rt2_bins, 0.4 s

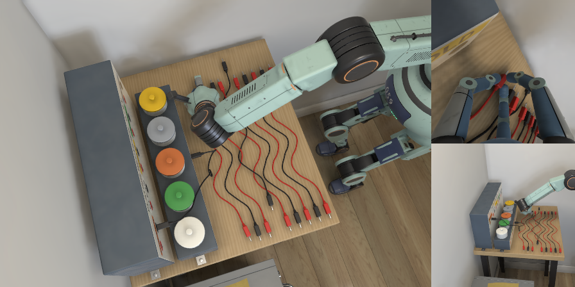R 617 -142 17, -1 -76 -64, -87 -31 38, 14, tips 0 -13 146, 13 8 146, -13 9 147. Camera 668 385 1026, -6 -33 -94, -97 22 -2

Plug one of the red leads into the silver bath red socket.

0 128 128 127 128 128 128 255 128 140 122 115 120 121 142 121 119
